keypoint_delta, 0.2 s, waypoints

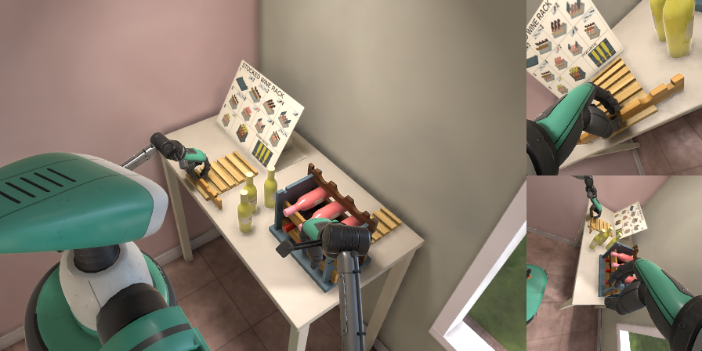R 111 760 520, 0 100 0, -18 0 98, 27, tips 15 26 125, 24 68 126, 6 67 125, -10 40 66, -22 39 59. L -223 1039 1048, 0 100 0, -80 0 -60, 10, tips 15 -35 123, 23 -59 124, 6 -61 124, -10 -40 65, -21 -39 59. Base. Camera 1093, 0 70 71, 100 -1 0

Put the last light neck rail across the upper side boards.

R500500500501500495499500504t500500500i500500500m500500500r500500500l500500500 L500513500506500504494500496t501492498i500504499m500504499r500500498l500500499 B500500500
